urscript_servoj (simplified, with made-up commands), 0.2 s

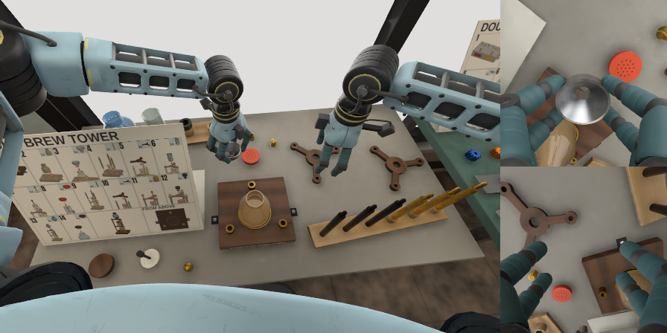R joints 86 45 -90 110 -94 88 71, 443 -143 174, 1 1 -100, -100 10 -1, 69, tips 19 -43 131, 19 43 131, -19 43 131, -19 -43 131. L joints 100 29 -115 98 -84 69 26, 469 98 125, 1 0 -100, 77 -64 1, 34, tips 19 24 131, 19 -26 131, -19 -27 131, -19 26 131. Torso joints 671. Base. Camera 123 8 616, 52 6 -85, 11 -99 0
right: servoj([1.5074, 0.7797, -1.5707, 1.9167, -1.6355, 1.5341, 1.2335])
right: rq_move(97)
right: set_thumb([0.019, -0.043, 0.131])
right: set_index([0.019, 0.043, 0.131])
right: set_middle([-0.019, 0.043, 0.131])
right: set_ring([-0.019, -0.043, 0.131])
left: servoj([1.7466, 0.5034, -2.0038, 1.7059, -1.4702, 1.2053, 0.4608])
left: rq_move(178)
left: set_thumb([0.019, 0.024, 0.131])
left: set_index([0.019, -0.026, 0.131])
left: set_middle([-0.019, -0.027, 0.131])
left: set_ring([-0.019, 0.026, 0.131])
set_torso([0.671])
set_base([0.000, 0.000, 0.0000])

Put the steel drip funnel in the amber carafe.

right: servoj([1.5495, 1.0153, -1.5308, 2.0831, -1.5796, 1.5918, 1.0232])
right: rq_move(96)
right: set_middle([-0.019, 0.044, 0.131])
left: servoj([1.8255, 0.4886, -1.9539, 1.9018, -1.4415, 1.2562, 0.6575])
left: rq_move(211)
left: set_thumb([0.019, 0.014, 0.128])
left: set_index([0.019, -0.010, 0.126])
left: set_middle([-0.019, -0.010, 0.126])
left: set_ring([-0.019, 0.009, 0.126])
set_base([0.000, 0.000, -0.0003])
